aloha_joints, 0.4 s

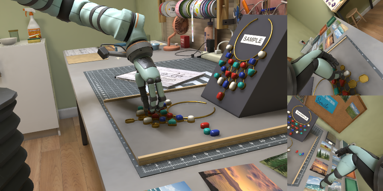R joints 125 34 -89 104 -129 94 -109, 464 56 325, 0 0 -100, 100 0 0, 81, tips 13 -10 103, 18 89 104, 3 90 105. L joints 28 71 -40 116 86 -51 1, 421 243 57, 0 0 -100, -59 81 0, 18, tips 13 -24 105, 18 -55 105, 3 -55 105. Torso joints 230. Camera 485 -395 286, -11 95 -30, 99 10 -7
[0.483, 1.239, -0.695, 2.024, 1.500, -0.887, 0.019, 0.23, 0.013, -0.024, 0.105, 0.018, -0.055, 0.105, 0.003, -0.055, 0.105, 2.173, 0.594, -1.554, 1.813, -2.251, 1.633, -1.900, 1.00, 0.013, -0.010, 0.103, 0.018, 0.089, 0.104, 0.003, 0.090, 0.105, 0.230]

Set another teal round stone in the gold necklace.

[0.487, 1.158, -0.671, 2.069, 1.180, -1.005, 0.550, 0.24, 0.013, -0.024, 0.105, 0.018, -0.056, 0.105, 0.003, -0.055, 0.105, 2.173, 0.593, -1.554, 1.813, -2.251, 1.633, -1.900, 1.00, 0.013, -0.010, 0.103, 0.018, 0.089, 0.104, 0.003, 0.090, 0.105, 0.230]
